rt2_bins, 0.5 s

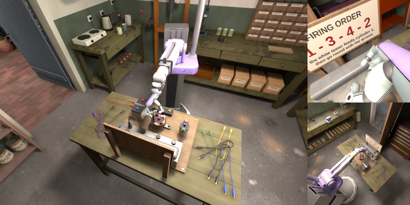R 735 -106 1098, 61 45 -66, 46 -87 -17, 20, tips 17 21 105, 17 75 105, 7 36 87, -8 32 78, -18 32 70. Base. Camera 1255 -49 1762, -69 -9 -72, -10 99 -2

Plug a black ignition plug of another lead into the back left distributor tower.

0 128 129 128 128 128 128 201 128 128 128 128 128 128 128 128 128 128 128 128 128 128 128 170 241 128
